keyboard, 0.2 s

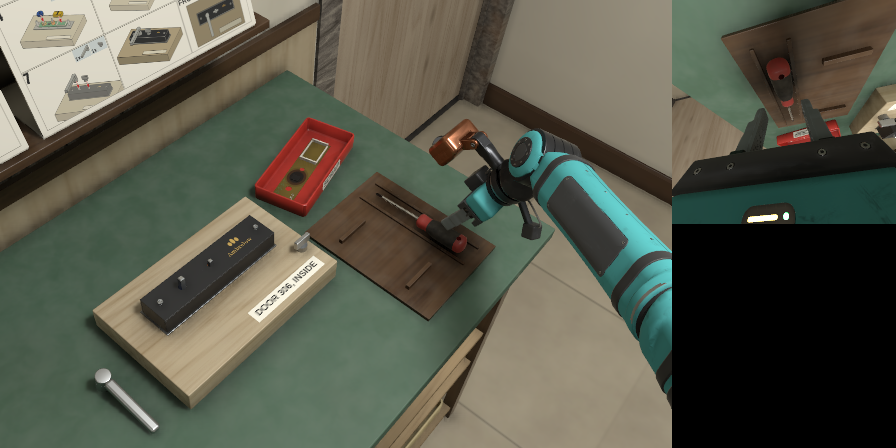R 288 903 828, -36 88 30, -64 0 -77, 48. Base. Camera 992, 6 75 66, 100 -8 0

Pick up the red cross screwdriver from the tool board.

> a1 f18 s2 e1
